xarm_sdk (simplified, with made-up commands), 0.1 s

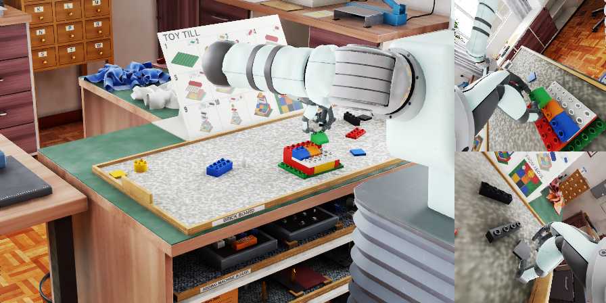R 628 -390 22, 0 0 -100, 100 9 0, 30, tips 13 10 91, 13 69 91, 5 37 62. L 458 -48 88, -1 1 -100, 9 100 1, 12, tips 15 -22 91, 14 -55 91, 5 -37 54. Camera -785 1135 723, 75 -55 -37, -59 -81 1
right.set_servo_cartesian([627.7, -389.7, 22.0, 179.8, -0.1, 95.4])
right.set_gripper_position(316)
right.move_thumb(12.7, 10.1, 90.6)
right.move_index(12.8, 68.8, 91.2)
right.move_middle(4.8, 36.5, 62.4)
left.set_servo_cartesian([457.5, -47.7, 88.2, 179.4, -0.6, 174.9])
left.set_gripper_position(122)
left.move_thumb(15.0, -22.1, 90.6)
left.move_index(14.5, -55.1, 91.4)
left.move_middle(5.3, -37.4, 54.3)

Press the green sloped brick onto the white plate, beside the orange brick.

right.set_servo_cartesian([627.9, -389.7, 22.0, 179.7, -0.1, 95.3])
right.set_gripper_position(314)
right.move_thumb(12.6, 9.7, 90.3)
right.move_index(13.3, 68.1, 91.0)
right.move_middle(4.7, 36.5, 62.5)
left.set_servo_cartesian([457.9, -62.9, 83.6, 179.8, -0.1, 179.9])
left.set_gripper_position(0)
left.move_thumb(14.1, -23.6, 89.1)
left.move_index(14.9, -50.2, 89.5)
left.move_middle(5.4, -37.4, 54.2)
